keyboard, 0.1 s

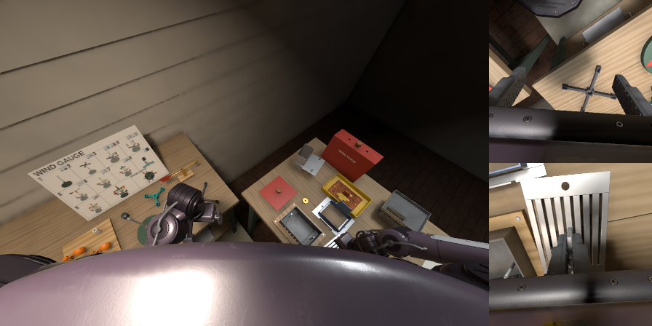R 382 771 62, 0 100 0, 53 0 -85, 6. L -147 609 149, 0 100 0, -100 0 1, 110. Base. Camera 843, 0 84 54, 100 0 0

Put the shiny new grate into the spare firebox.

R> a3 r24 w5 e8 x6
